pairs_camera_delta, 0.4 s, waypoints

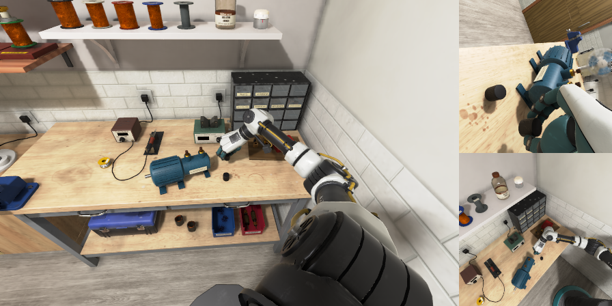R -11 10 824, -20 44 88, -90 28 -35, 19, tips 14 29 124, 23 65 125, 6 62 125, -10 42 56, -22 42 51. Base. Head -46 42. Camera 1465, 2 -73 -68

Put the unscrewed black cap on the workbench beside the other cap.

position x=+1 y=+22 z=+21 rotation rx=-1.0 ry=+12.3 rz=+11.1 grip=-14 thumb thumb_x=+2 thumb_y=+19 thumb_z=-6 index index_x=-1 index_y=-11 index_z=-3 middle middle_x=+0 middle_y=-8 middle_z=-4 ring ring_x=+0 ring_y=-1 ring_z=+1 little little_x=+0 little_y=+0 little_z=+0 | base forward=+0 left=+0 turn_left=+0.0 | head pan=+0.5 tilt=+0.0
